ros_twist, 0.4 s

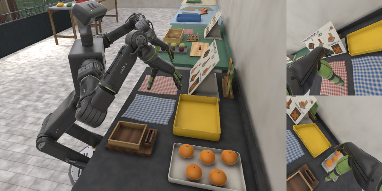R 343 -428 301, 0 0 -100, 100 0 0, 96, tips 15 -12 123, 21 106 124, 4 106 125, -13 107 122, -28 104 102. L 424 -41 252, 0 0 -100, -100 0 0, 96, tips 15 12 123, 21 -106 124, 4 -106 125, -13 -107 122, -28 -104 102. Base. Camera 158 -1176 711, 11 85 -51, 99 -15 -2

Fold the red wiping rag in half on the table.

right_twist: {linear: {x: -0.001, y: -0.001, z: 0.000}, angular: {x: 0.00, y: 0.00, z: 0.00}}
right_gripper: {position: 0.096}
right_thumb: {thumb_x: 0.000, thumb_y: 0.000, thumb_z: 0.000}
right_index: {index_x: 0.000, index_y: 0.000, index_z: 0.000}
right_middle: {middle_x: 0.000, middle_y: 0.000, middle_z: 0.000}
right_ring: {ring_x: 0.000, ring_y: 0.000, ring_z: 0.000}
right_little: {little_x: 0.000, little_y: 0.000, little_z: 0.000}
left_twist: {linear: {x: 0.000, y: 0.000, z: 0.000}, angular: {x: 0.00, y: 0.00, z: 0.00}}
left_gripper: {position: 0.085}
left_thumb: {thumb_x: 0.000, thumb_y: 0.000, thumb_z: 0.000}
left_index: {index_x: -0.010, index_y: 0.000, index_z: 0.000}
left_middle: {middle_x: 0.000, middle_y: 0.111, middle_z: -0.038}
left_ring: {ring_x: 0.000, ring_y: 0.105, ring_z: -0.015}
left_little: {little_x: 0.005, little_y: 0.060, little_z: 0.017}
cmd_vel: {linear: {x: 0.000, y: 0.000}, angular: {z: 0.000}}
